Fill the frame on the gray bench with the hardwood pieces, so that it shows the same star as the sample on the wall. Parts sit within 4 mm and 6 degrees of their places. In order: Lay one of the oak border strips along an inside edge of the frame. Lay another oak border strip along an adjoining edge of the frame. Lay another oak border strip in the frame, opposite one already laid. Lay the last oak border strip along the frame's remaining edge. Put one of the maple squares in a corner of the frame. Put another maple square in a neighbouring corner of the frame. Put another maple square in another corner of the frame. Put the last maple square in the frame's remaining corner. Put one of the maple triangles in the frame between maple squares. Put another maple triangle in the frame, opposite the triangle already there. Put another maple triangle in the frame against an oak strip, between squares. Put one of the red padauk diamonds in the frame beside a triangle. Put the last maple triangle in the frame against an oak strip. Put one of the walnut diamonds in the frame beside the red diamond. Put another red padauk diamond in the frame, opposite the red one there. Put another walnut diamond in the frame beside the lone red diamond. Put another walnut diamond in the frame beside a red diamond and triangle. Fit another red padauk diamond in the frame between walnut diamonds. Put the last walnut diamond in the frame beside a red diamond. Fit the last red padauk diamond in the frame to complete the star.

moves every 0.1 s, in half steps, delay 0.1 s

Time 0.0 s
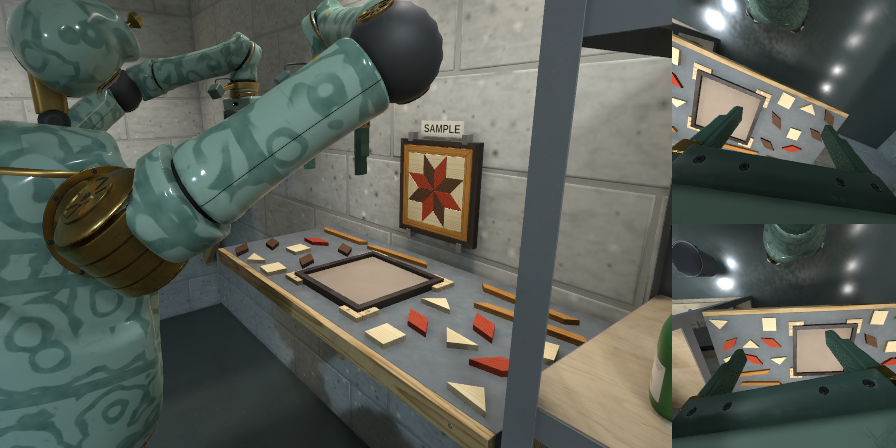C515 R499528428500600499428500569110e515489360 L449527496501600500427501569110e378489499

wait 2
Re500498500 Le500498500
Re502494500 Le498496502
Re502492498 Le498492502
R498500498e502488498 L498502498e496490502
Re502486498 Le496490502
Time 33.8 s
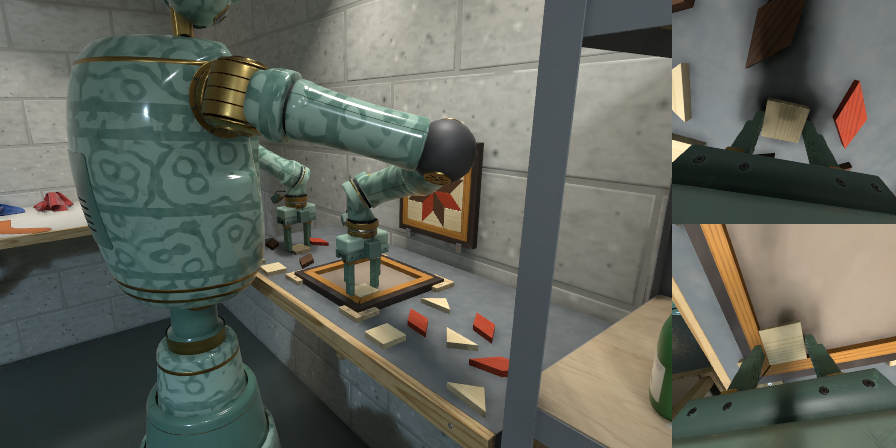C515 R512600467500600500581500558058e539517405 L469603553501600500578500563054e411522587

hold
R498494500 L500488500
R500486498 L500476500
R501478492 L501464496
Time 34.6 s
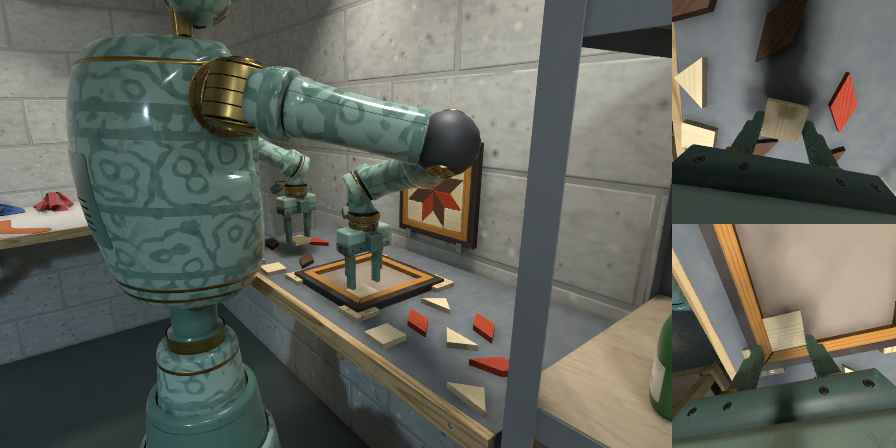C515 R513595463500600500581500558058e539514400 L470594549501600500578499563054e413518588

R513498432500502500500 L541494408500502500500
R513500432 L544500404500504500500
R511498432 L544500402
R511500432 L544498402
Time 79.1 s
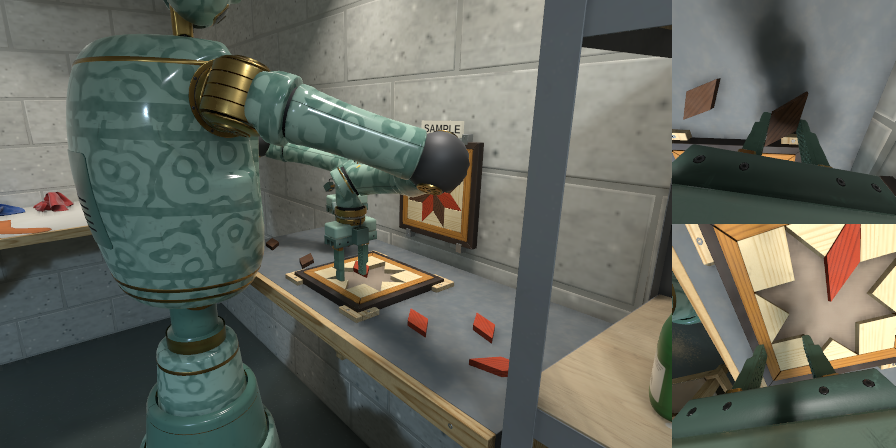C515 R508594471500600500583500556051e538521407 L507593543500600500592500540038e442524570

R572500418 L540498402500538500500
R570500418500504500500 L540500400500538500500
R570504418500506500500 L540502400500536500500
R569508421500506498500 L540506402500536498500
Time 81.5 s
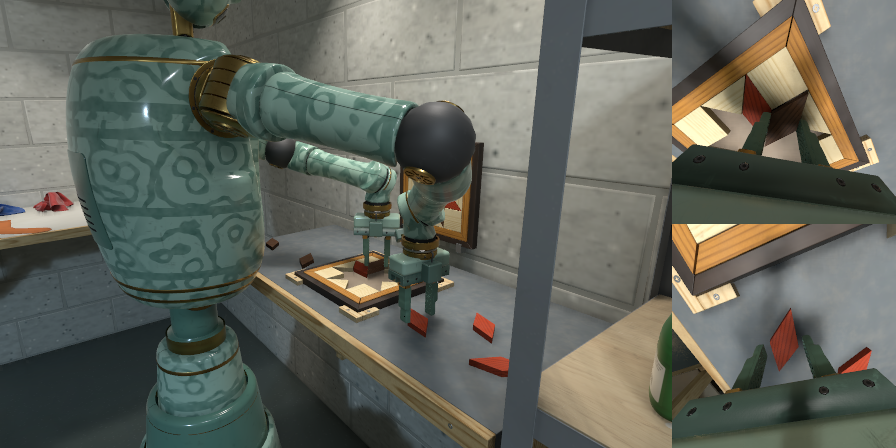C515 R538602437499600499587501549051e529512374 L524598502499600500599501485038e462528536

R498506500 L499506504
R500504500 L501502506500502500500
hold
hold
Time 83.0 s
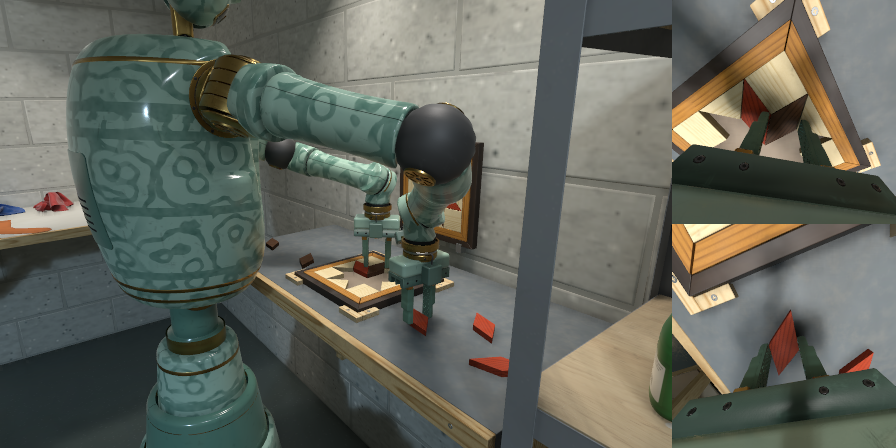C515 R538602437499600500587501549038e529512374 L524599503499600500599501484042e462529537

R492456515 L465474527500502500508e481486559
R486464530500498500500 L443478546e466486583
R480476545500496500500 L427486560500502500500
R475488554500494500500 L420494567
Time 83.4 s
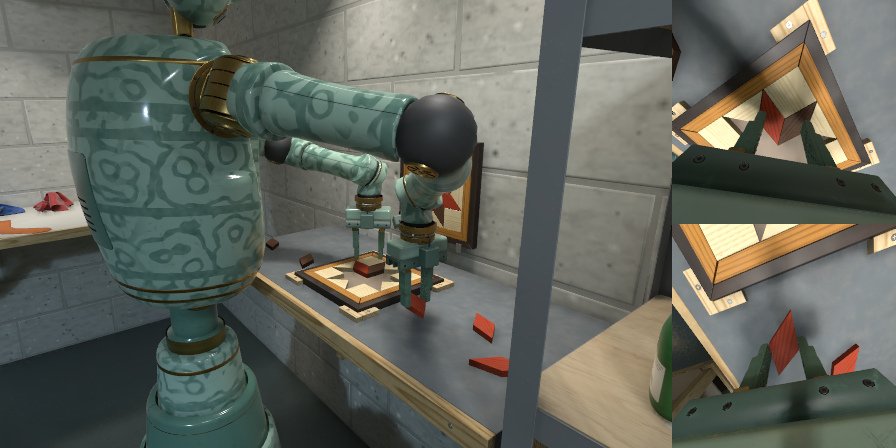C515 R536594440500600500587501549038e529510374 L517594509500600500599500484050e458527548

R471496558 L418498569498504502500
R471500560500496500500 L416500567
R472500562500496500500e526510559 L416500567500502502500
R472498562500496500500e522512562 L416500567500502500500
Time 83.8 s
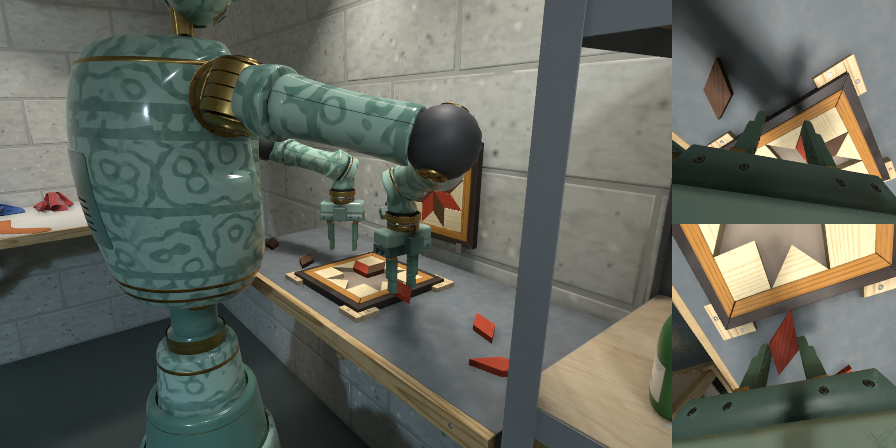C515 R531593452499600499585501552038e534513384 L501593523500600500598500482050e445526567

R471498560502496500500e518512560 L416500569
R471500558502494500500e514516561 L414502569500502502500
R471502560 L416502569500502502500
R471504560500496500500 L416500567500504502500
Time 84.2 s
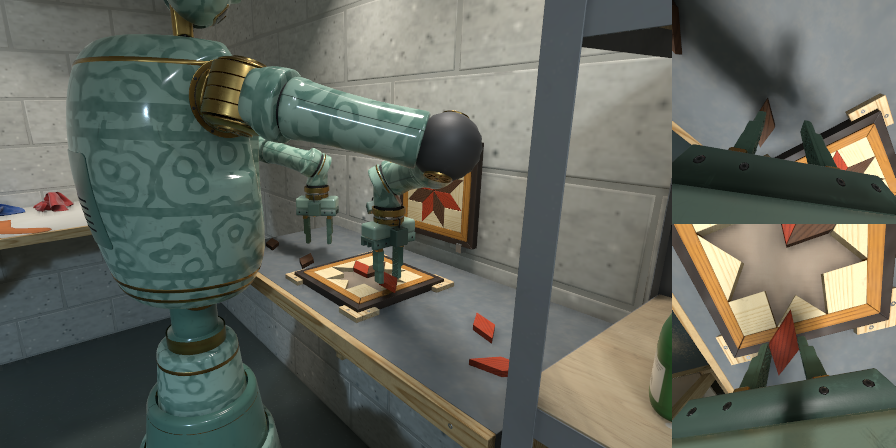C515 R525593464500600500584500555038e538515397 L484593537501600500598499481050e427525580

R473508556500496500500 L416500567
R476512549500496500500 L416500567
R482514535500496500500 L416502567500502502500
R490512519 L416506567
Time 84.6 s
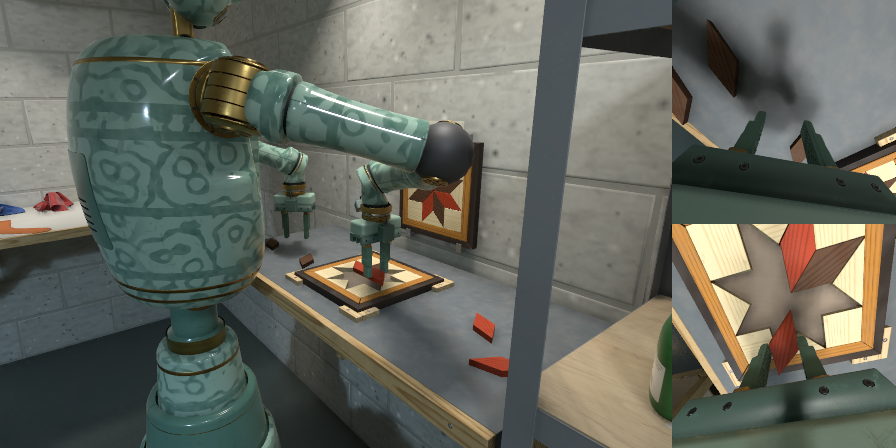C515 R520594476500600499582501557038e540519410 L467593551501600500598499479050e406522588

L423512562
R500502500 L432516555500502500500
L451518541
R500500500 L473514522
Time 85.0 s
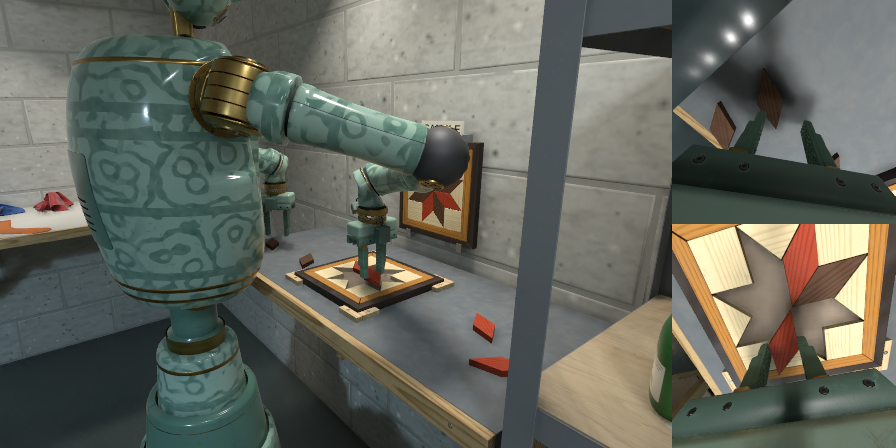C515 R519596479500600499581501558038e539520413 L451595564501600500597499477050e387518590

L489508507
L496504502
hold
hold
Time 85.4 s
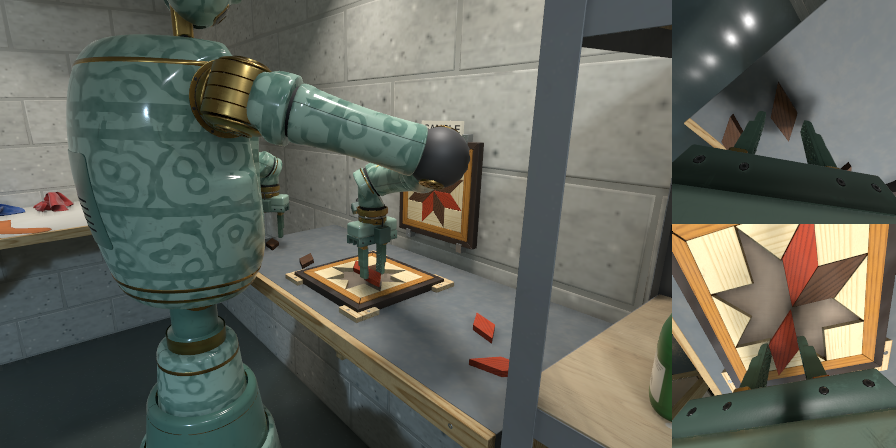C515 R519596479500600499581501558038e539521413 L447597567501600500597499477050e383518589

hold
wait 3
R500504500
R500508500
R500508498
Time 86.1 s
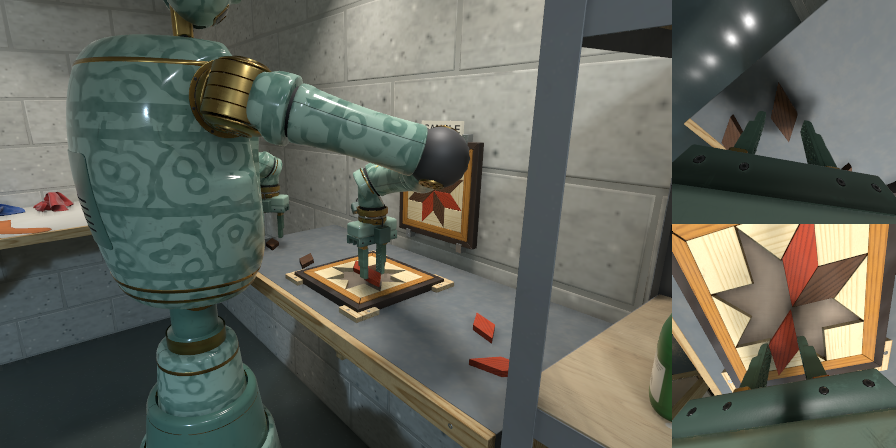C515 R519597479500600499581501558038e539521413 L447598567500600500597500477050e383518589

R500504498
R500506498
R498508500
R498510500
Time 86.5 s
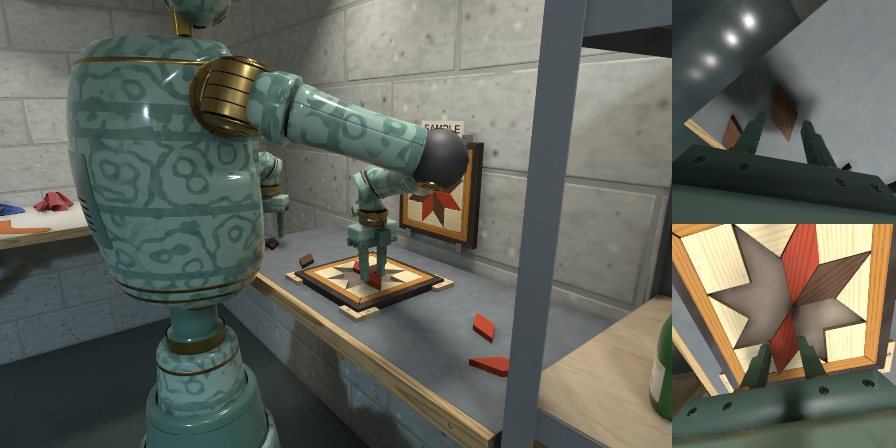C515 R519598479500600500581501558038e539521413 L447598567500600500597500477050e383518589

R500508498
R501506494
R503502494502500500500
R501500496
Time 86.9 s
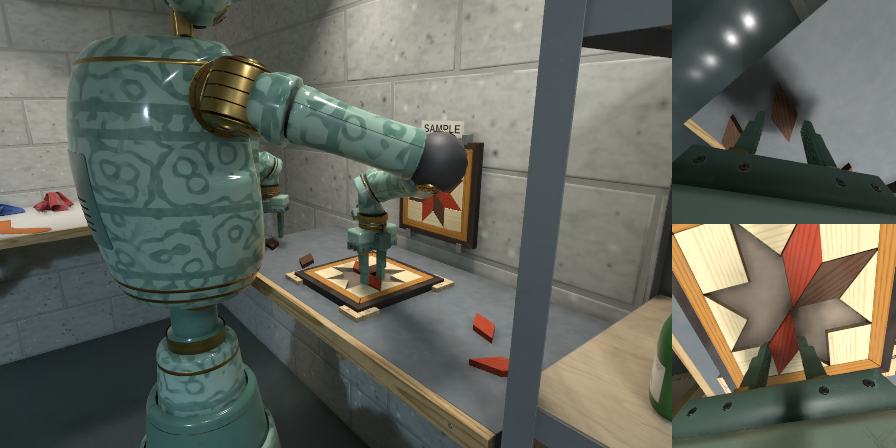C515 R519600478500600499581501558038e539522413 L447598567500600500597500477050e383518589

R500500498500500500510
R500500498500500500504
R500498498500500500500
R500492498
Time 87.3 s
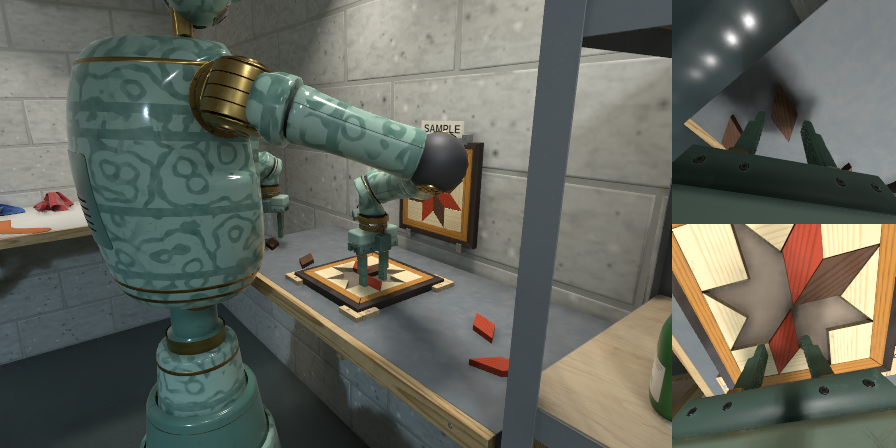C515 R519600478500600500581500558048e539522412 L447598567500600500597500477050e383518589

R498486502
R491478511500504500500
R479474523500506500508
R461476541500510500500
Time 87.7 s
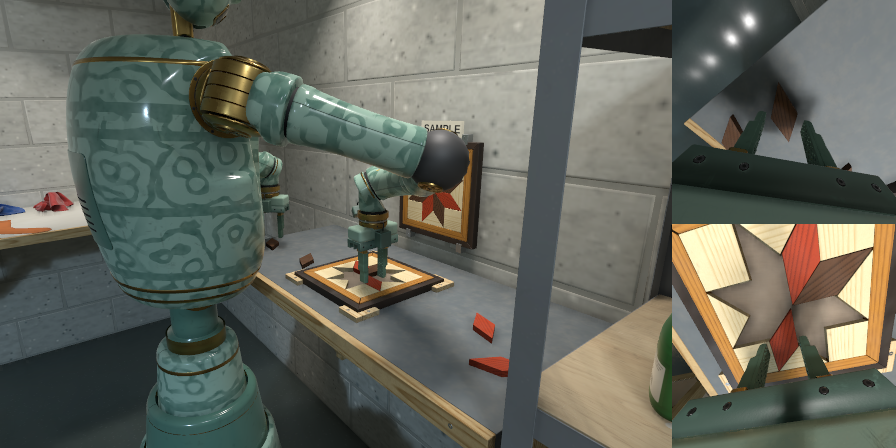C515 R519598479500600500582500557042e539521412 L447598567500600500597500477050e383518589

R445482561500514500500
R437490573500518500500
R433496577500518500500
R429498578500516500500
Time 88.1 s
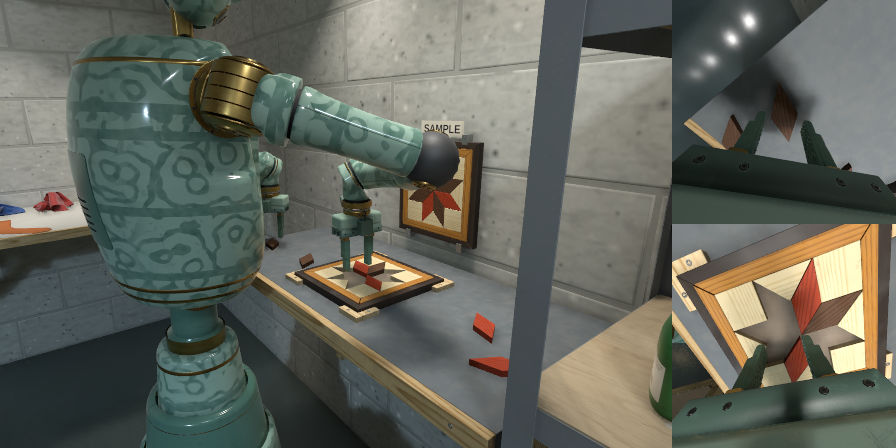C515 R509594490500600500587500549050e538523425 L447598567500600500597500477050e383518589

R429498578500516500500
R429498578500516500500
R431500577500516500500
R431502577502516500500e450506585
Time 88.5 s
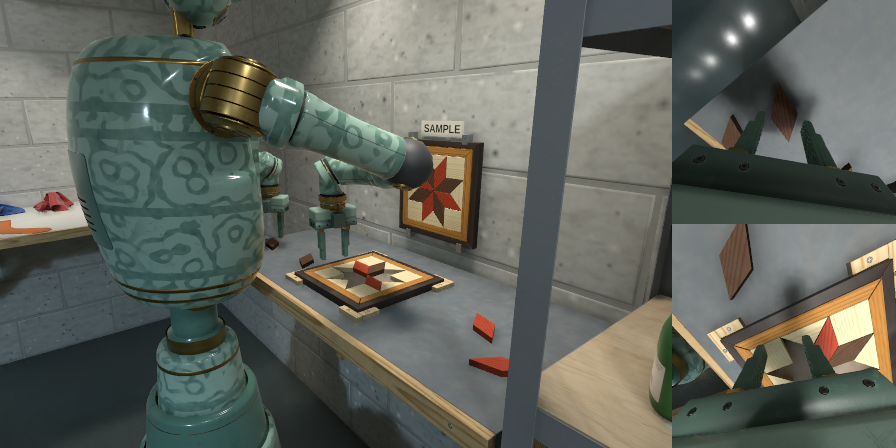C515 R494594506500600499592500538050e531527445 L447598567500600500597500477050e383518589

R433508575502516500500e446504582
R440512566502516500500e444510568
R449516555502514500500e449508555
R468516534502510500500e466500537
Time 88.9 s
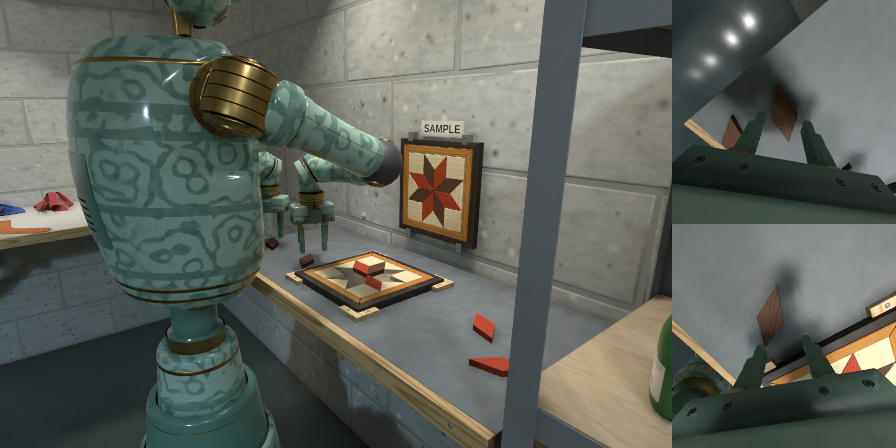C515 R481595522500600499596500527050e520529462 L447598567500600500597500477050e383518589

R486512516e484498518
R497506504e497498504
hold
hold
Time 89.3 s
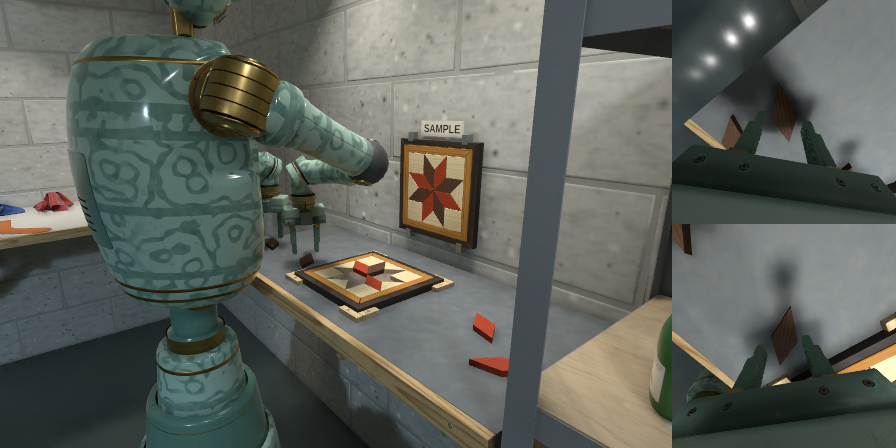C515 R476598527500600499597500523050e515529467 L447598567500600500597500477050e383518589

hold
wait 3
R500506500
R502514500
R500518498
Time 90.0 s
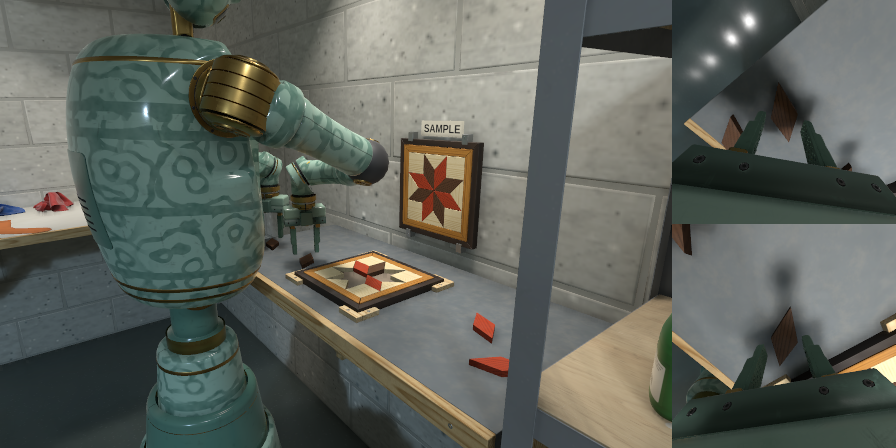C515 R476598527500600500597500523050e515529467 L447598567500600500597500477050e383517589

R500516498
R500514500
R500510500
R500506500
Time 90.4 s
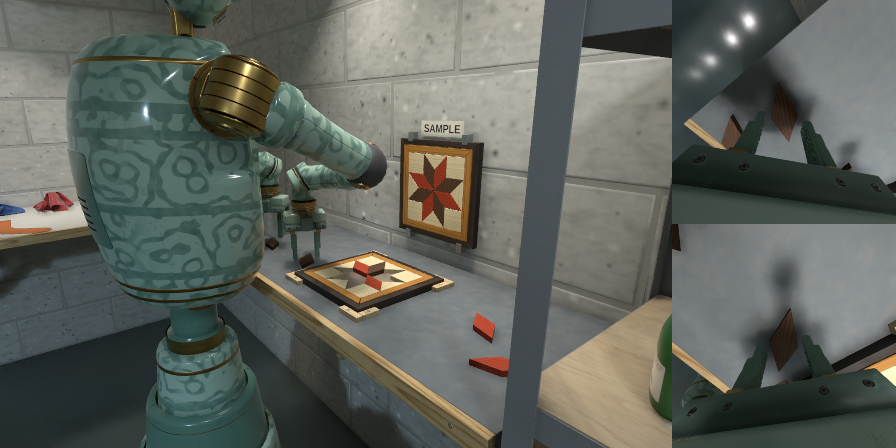C515 R477602527500600500597500523050e514531467 L447598567500600500597500477050e383518589

R500504500
hold
R498500498500500500486
hold
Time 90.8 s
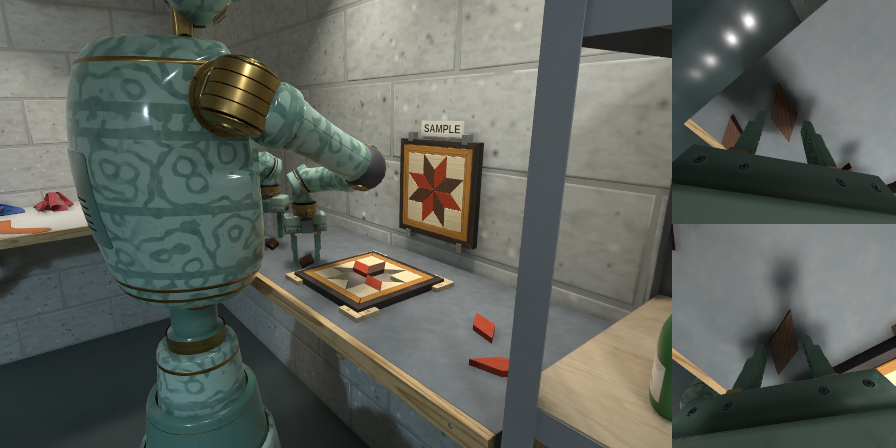C515 R477603527500600500597500523050e514531467 L447598567500600500597500477050e383518589

hold
hold
R500498500
R500488500
R500476498
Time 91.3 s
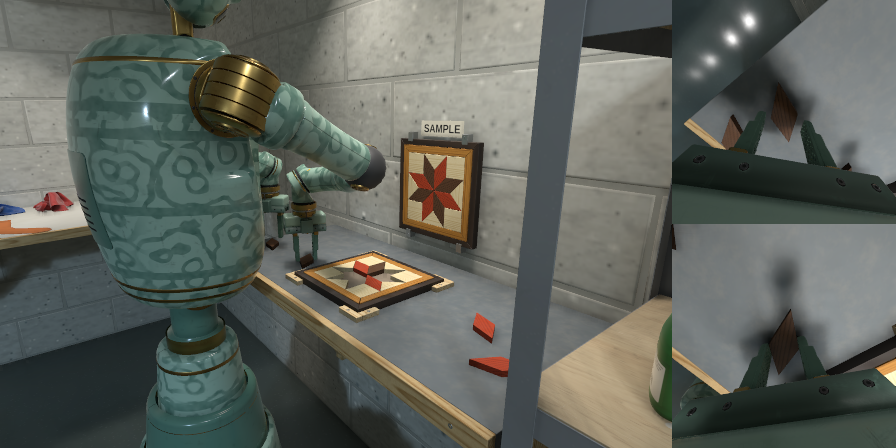C515 R476603527500600500597500523038e514531467 L447598567500600500597500477050e383518589

R503464496500496500500
R515458488500490500500
R538460469500472500500
R564468447500454500500
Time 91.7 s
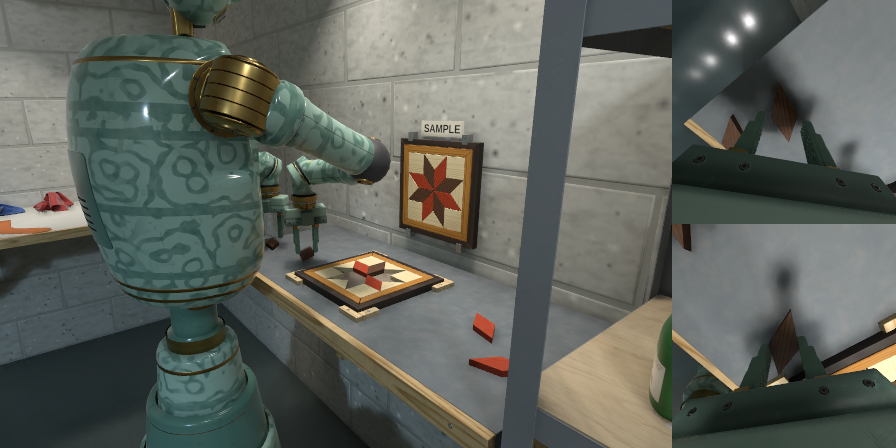C515 R478597526500600500597500526038e517527466 L447598567501600500597499477050e383517589

R587482426500442500500
R600494417498436500500
R605500410498436500500e564468399
R605502410498436500500e555468394
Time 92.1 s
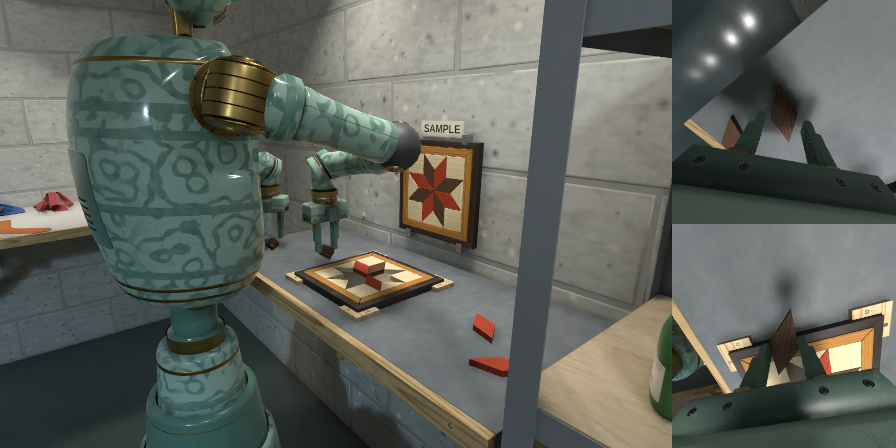C515 R494592512500600500580500560038e531519452 L447598567501600500597499477050e383517589

R605504410498436500500e545466393
R606508412498436500500
R593512422498440500500
R576514436500446500500
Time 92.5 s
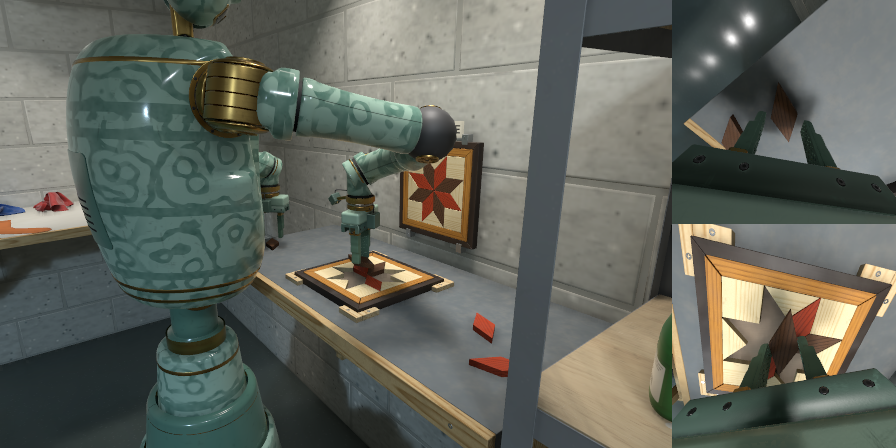C515 R516593494500600500545500589038e540512431 L447597567501600500597499477050e383518589

R547512460500462500500
R524510479498480498500
R507504493498492498500
hold
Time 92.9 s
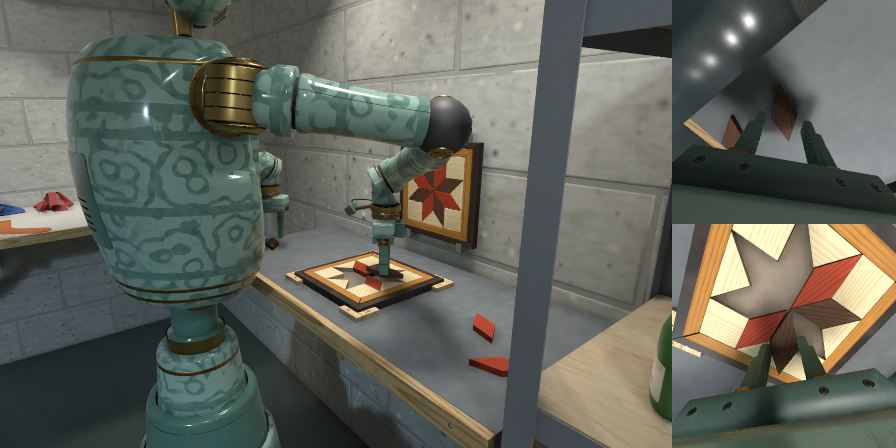C515 R527596484499600500518500598038e542509421 L447597567500600500597500477050e383518589

hold
R500500500
hold
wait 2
R500502500 L500504498
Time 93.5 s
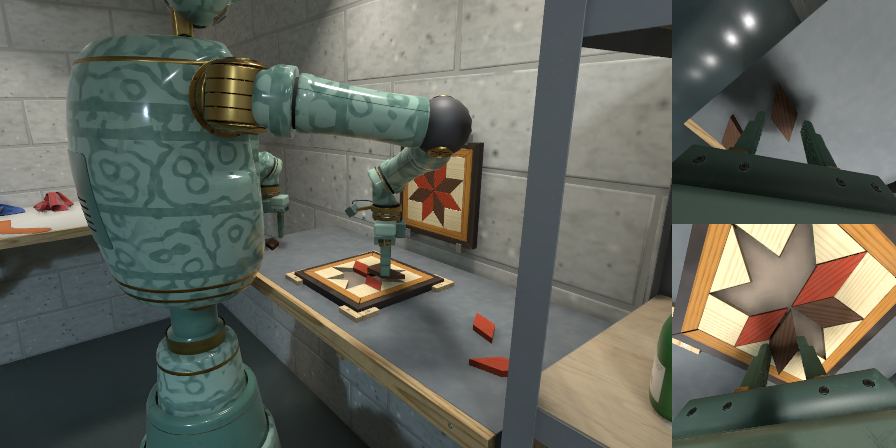C515 R527596484500600499517501599038e542509421 L447598567500600500597500477050e383518589

R500506500502500500500 L500510500
R500506500 L500508500
R500506498 L500504500
R500506498 L500506498
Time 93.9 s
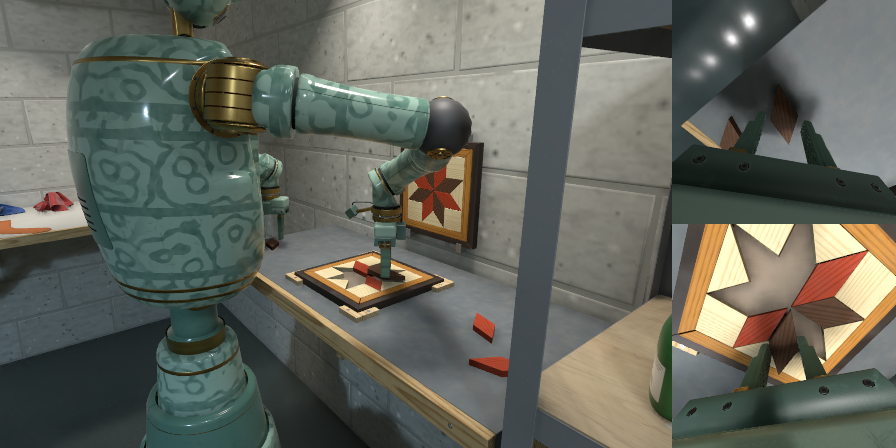C515 R527597484500600500517500599038e542510421 L447599567500600500597500477050e383518589

R498508498 L500514498
R498510500 L500514498
R500510500 L500510500
R502506498 L500506500502500500500
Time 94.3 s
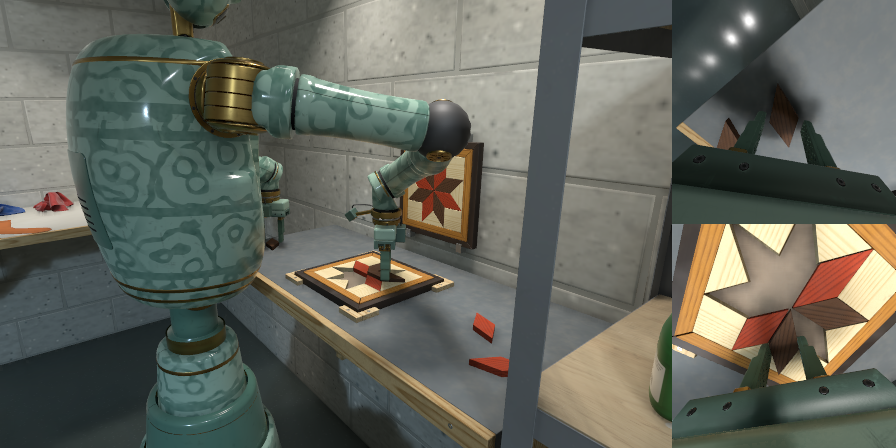C515 R527599484500600500517500599038e542511421 L447601567500600500597500477050e384519589

R503502496500498500500 L500504500
hold
L498502500
hold
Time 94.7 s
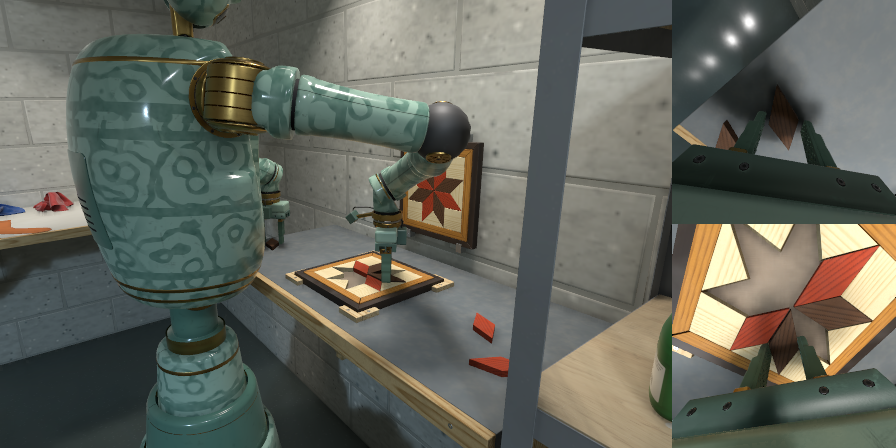C515 R527600484500600500516500599038e541512421 L447602567500600501597500477050e384520589

R500500498500500500504 L500500500500500500486
hold
hold
hold
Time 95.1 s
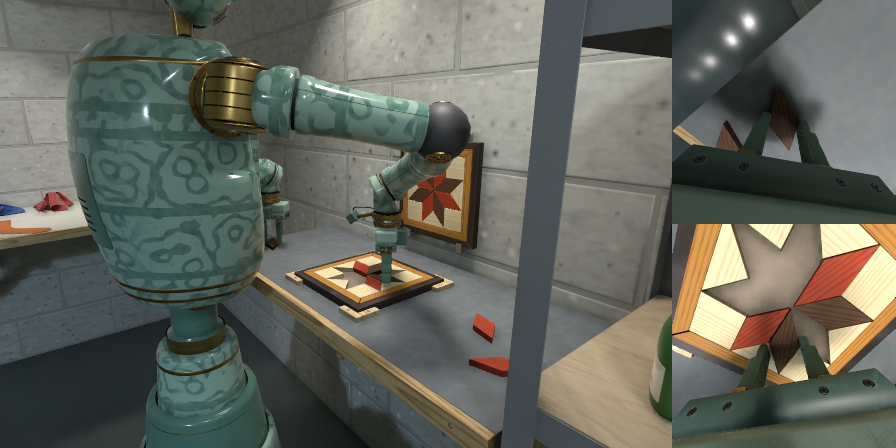C515 R528600483500600500516500599042e541512421 L447603567500600501597500477038e384520589

R498496500 L498492500
R500490500 L498482500
R503482494500502500500 L502470498
R508474481500506500500 L505460491500498500500
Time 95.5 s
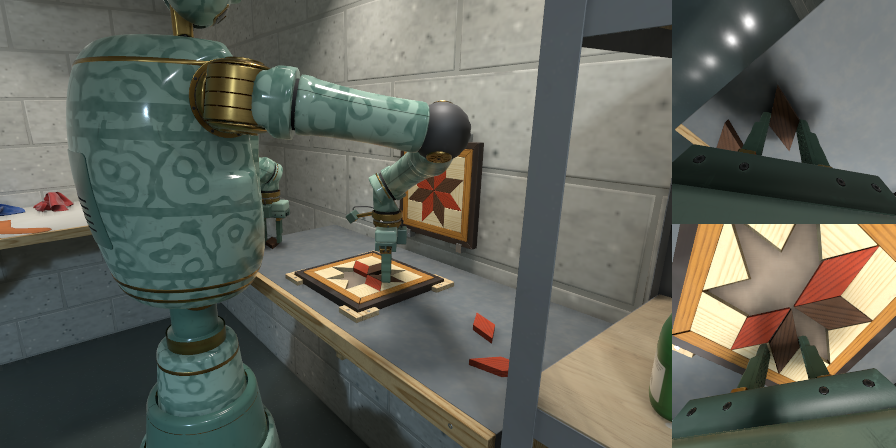C515 R528600483500600500516500599042e542511420 L447601567501600501597500477038e384519589

R517474458500510500508 L517456478500490500500
R529478430500514500500 L535464459500482502500
R541486410500516500500 L555476439500476502500
R544494402500516500500 L567490421498472500500
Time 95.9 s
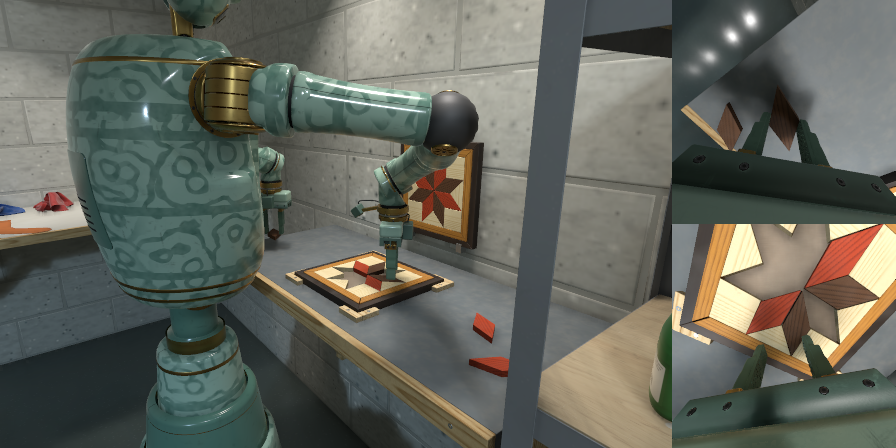C515 R531595475500600500522500597050e542507411 L451593563500600501599500484038e387518590

R544500400498518500500 L574498414500470500500
R544500400498518500500 L574500414500470500500
R546500399500518500500 L576498414500472498500
R545500397500516500500 L575498412498472498500
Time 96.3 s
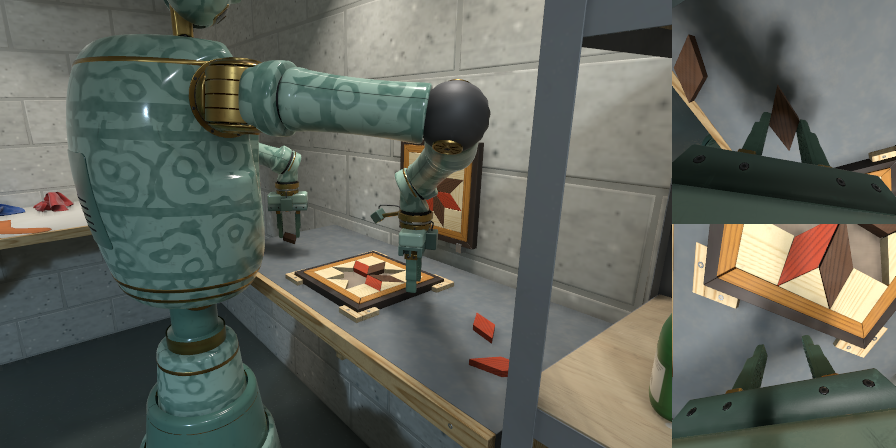C515 R540594455500600500534500594050e538505391 L466592546500600501600500504038e408523587

R543500398498516500500 L573498412500470500500
R543498398498518500500 L574498414500470500500
R546500399500518500500 L576498414500472500500
R546500399500518500500 L575500412500472498500
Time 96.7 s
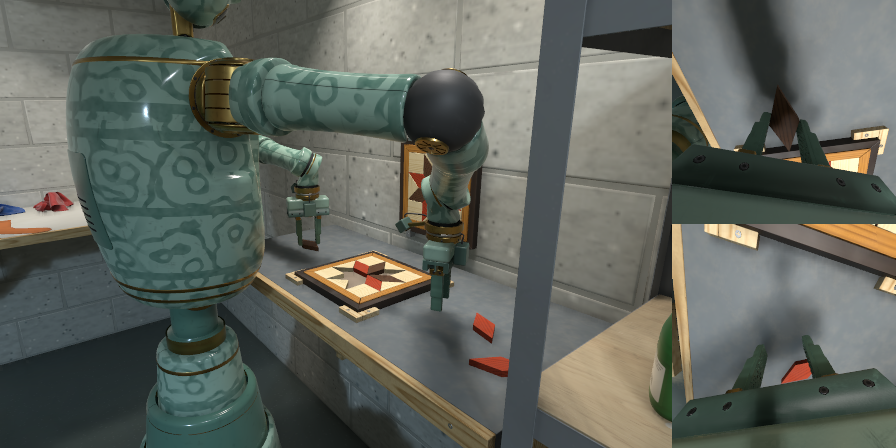C515 R549594434499600500546500589050e530503374 L481592528500600500597500525038e431526578

R543502398498518500500 L573500412500470498500
R544504400498516498500 L574504414500470498500
R540510406500516498500 L570508420498472498500
R536516419500516500500 L560512430498474498500
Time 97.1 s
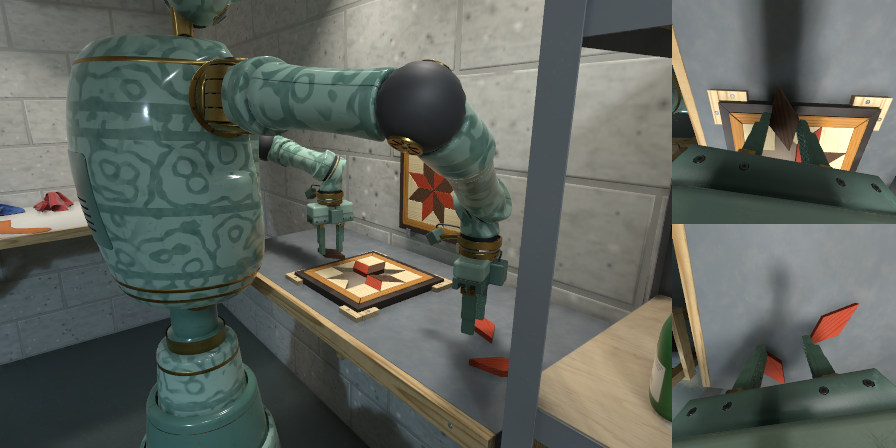C515 R559594413499600500556500583050e522502363 L497592510500600501589500545038e449526562

R527516440500512500500 L542514450500478498500
R514514468498508500500 L523512473500486498500
R504508487 L509508491
hold
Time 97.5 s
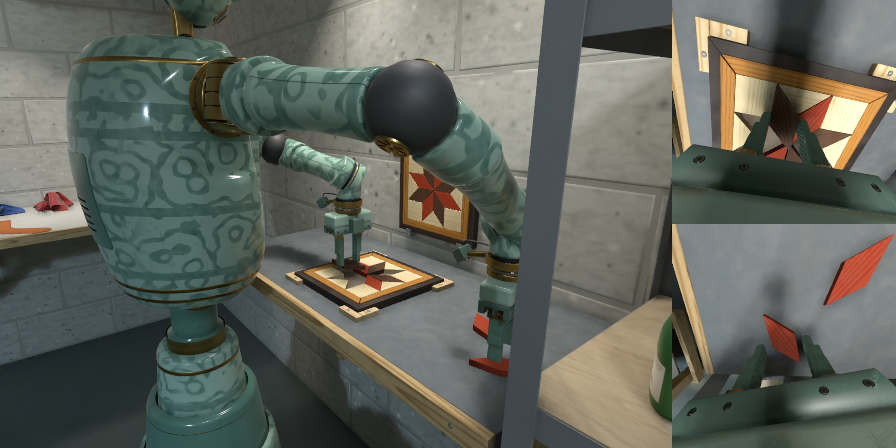C515 R564598400499600500564500577050e519502361 L506595498499600500581500558038e457528549

hold
hold
L500500500
hold
hold
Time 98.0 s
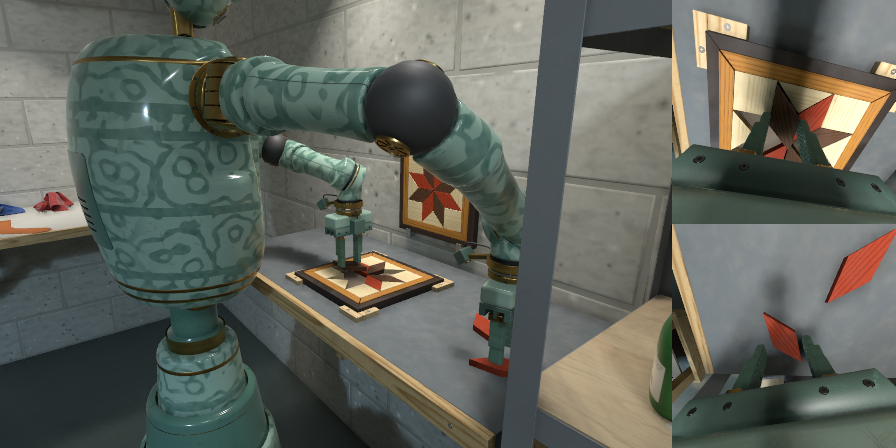C515 R565598399499600500564501577050e519502361 L507596498500600500581500558038e457528549

hold
R498506500 L500502500
R500510500 L500506500
R500508500 L500508500
R500504500 L500506500500498500500
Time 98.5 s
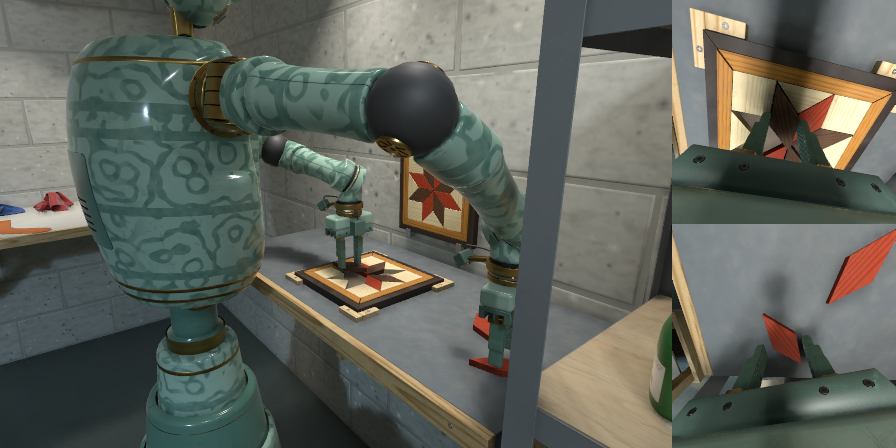C515 R565600399499600500564501577050e520502361 L507597498500600500581500558038e457529549

R498508500 L500506500
R498514500 L500508500
R500514500 L498510500
R500510500 L498510500
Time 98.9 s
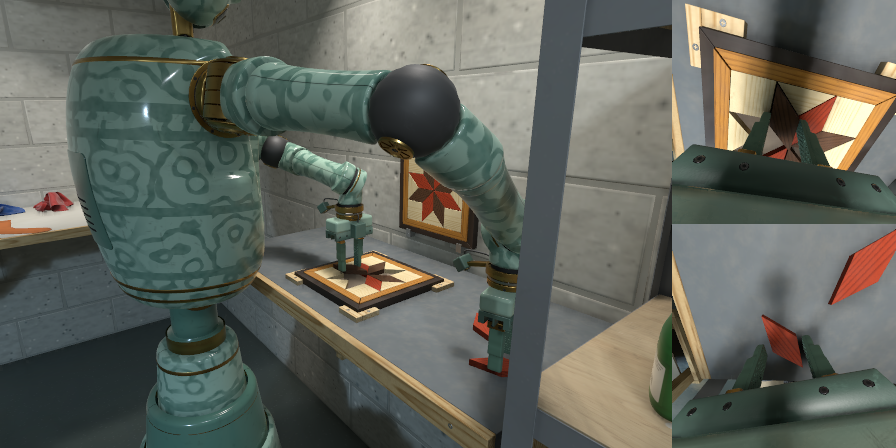C515 R565602399499600500564501577050e521503362 L507598498500600500581500559038e457530548

R498506500 L498506502500502500500
R498504500 L498502502
hold
L498500500
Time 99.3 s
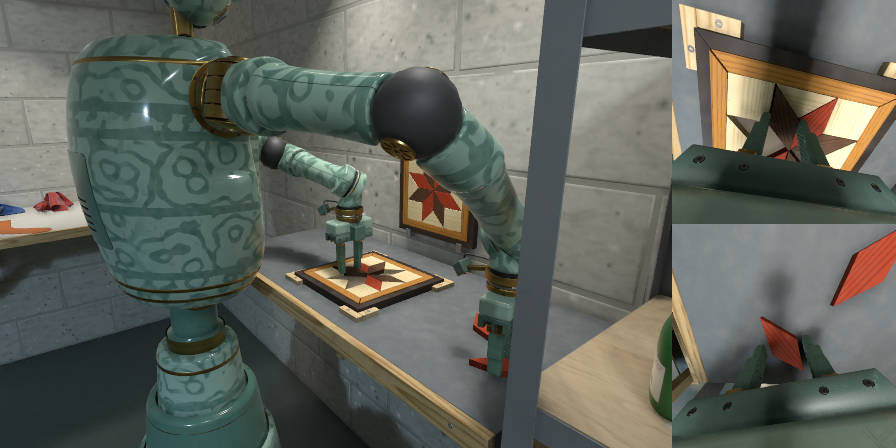C515 R564603399499600500564501577050e521503363 L507600499500600500581500558038e456531548

R500498500500500500486 L498500500500500500504
hold
hold
hold
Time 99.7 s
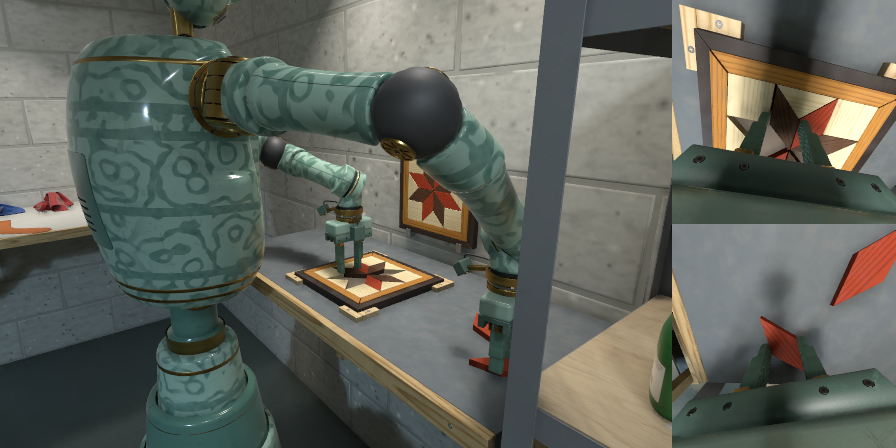C515 R565603399499600500564501577038e521503363 L507600499500600500581500558042e456531548

R500498500 L500498500
R500488500 L500492500
R498476500 L496486501
R497464504 L487478508500502500500
R494456513500498500500 L474474517500504500508
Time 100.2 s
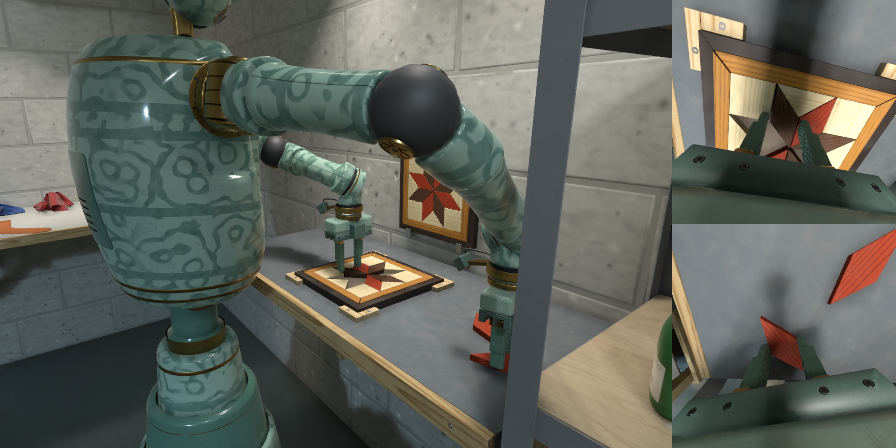C515 R564600399499600500564501577038e521503362 L506598499500600500581500558042e456530549

R484460536500492500500 L452476534500506500500
R474470564500488500500 L431482547500508500500
R465482587500486500500 L419490557500508500500
R460492600500484500500e535502538 L415496559500508502500
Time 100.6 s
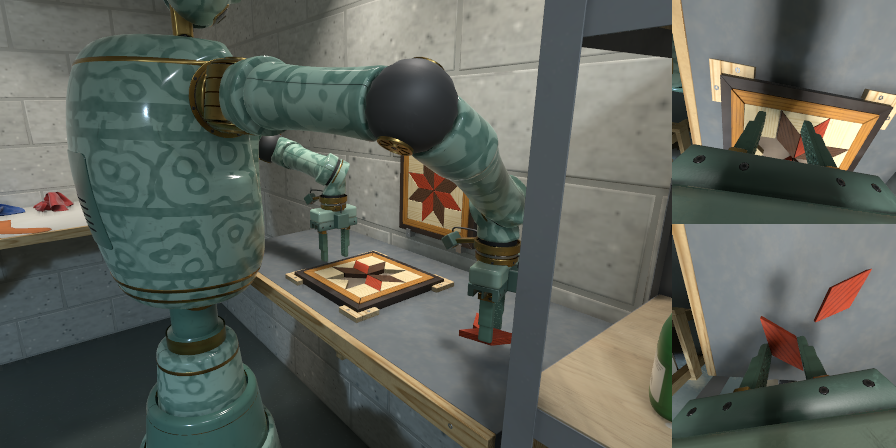C515 R561593409499600500559500581038e520501361 L496593506501600500584499554050e451527559

R459500604500484500500e543500549 L413500560500508502500
R459500606500484500500e546498557 L413500560500510502500
R459500606500484500500 L411502560500510502500
R457498606502484500500 L411502562500510502500
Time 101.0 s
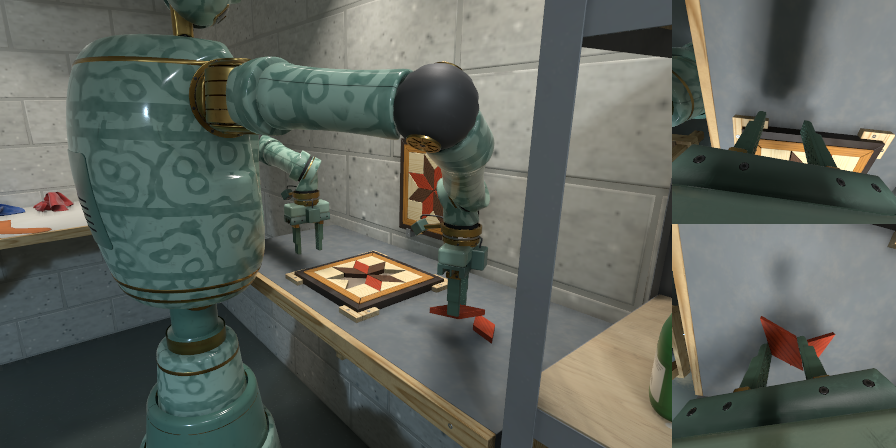C515 R553593430500600499549501587038e528502371 L478593519501600500587499549050e436526574

R457498604502484500500 L411502560500508502500
R459498604500484500500 L413500560500508502500
R459500604500484500500 L413500560502510502500
R459500604500484502500 L411502560500510502500
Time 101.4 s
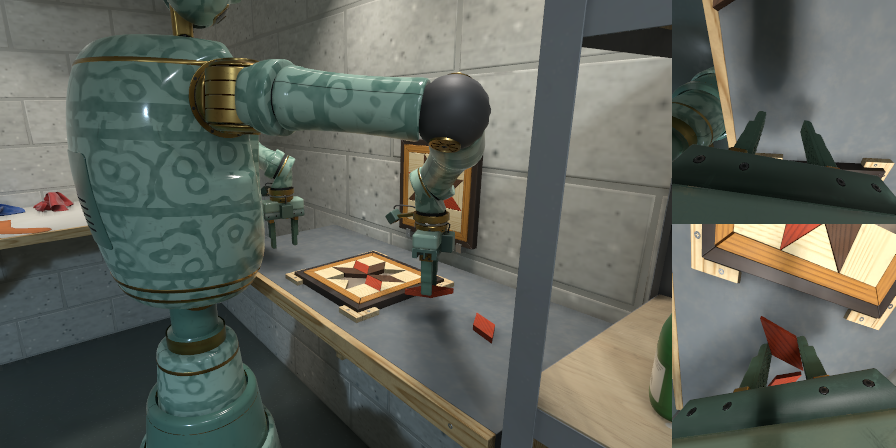C515 R544593452500600499539501592038e537504387 L460593531501600500590500543050e417524584

R459498604502484502500 L411500560500508500500
R457498604502484500500 L413500560500508500500
R457502604502484500500 L413504560502510502500
R461506602500484500500 L417510557500510502500
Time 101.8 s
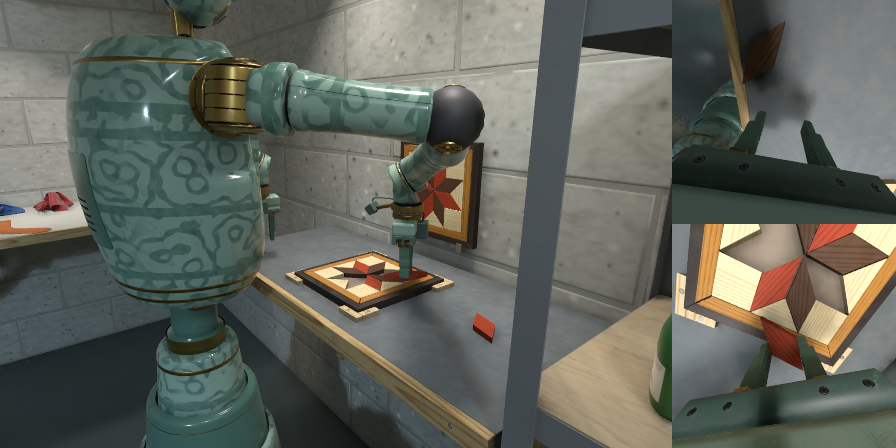C515 R536593474500600499528501596038e542506407 L442593544501600500593499537050e393519590

R465512591500484500500 L426514550500508502500
R469514575502486500500 L437516542500506500500
R482512547502490500500 L459516525500504500500
R493508521 L481512512
